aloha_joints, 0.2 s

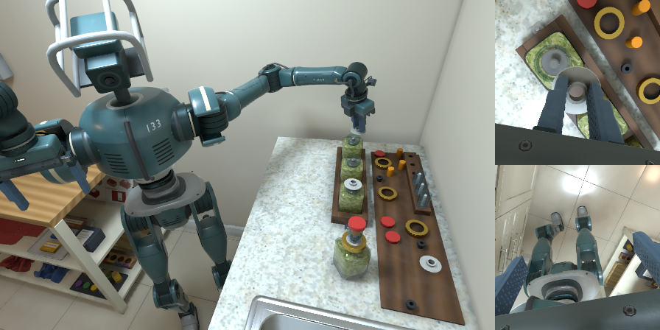R joints 144 40 -103 110 -44 98 -112, 320 -147 396, 0 0 -100, 0 -100 0, 110. L joints 91 127 -82 90 -103 92 61, 95 731 193, -4 24 -97, 99 15 0, 21. Torso joints 486. Base. Camera 855 146 761, -77 16 -61, 29 95 -11
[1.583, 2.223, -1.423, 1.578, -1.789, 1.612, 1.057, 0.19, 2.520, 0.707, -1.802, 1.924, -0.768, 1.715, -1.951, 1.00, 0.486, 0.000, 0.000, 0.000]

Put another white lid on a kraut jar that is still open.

[1.581, 2.270, -1.464, 1.556, -1.799, 1.570, 1.065, 0.10, 2.519, 0.706, -1.802, 1.923, -0.769, 1.715, -1.952, 1.00, 0.486, 0.000, 0.000, 0.000]
